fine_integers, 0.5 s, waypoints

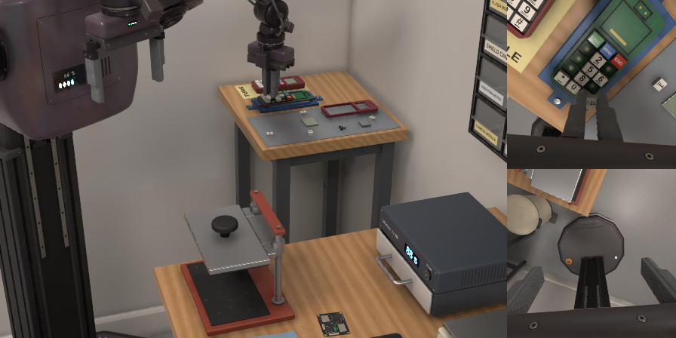R 306 -29 357, 0 0 -100, 0 -100 0, 110. L -9 634 48, 0 0 -100, 99 15 0, 11. Base. Camera 1346 -782 880, -62 62 -47, 71 70 -1
30595,-2853,35694,-31416,33,14,11000,-940,63363,4767,20435,23835,-39,1103,0,0,0

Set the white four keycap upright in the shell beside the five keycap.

30586,-2885,35701,-31408,35,-11,11000,-3349,66998,4550,8879,30112,0,802,0,2,2
